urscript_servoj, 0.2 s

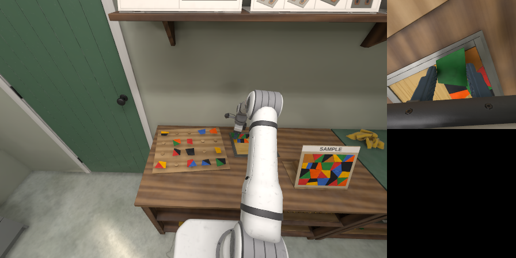R joints 10 58 76 1 44 -83, 714 -114 833, 5 0 -100, 95 -31 5, 44. Torso joints 533. Base. Camera 6 153 1568, 72 2 -70, 3 -100 0
servoj([0.1769, 1.0109, 1.3207, 0.0198, 0.7623, -1.4511])
rq_move(154)
set_torso([0.533])
set_base([0.000, 0.000, 0.0000])

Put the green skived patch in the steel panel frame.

servoj([0.2722, 1.0259, 1.2888, 0.0304, 0.7738, -1.7371])
rq_move(163)
set_base([0.000, 0.000, 0.0001])
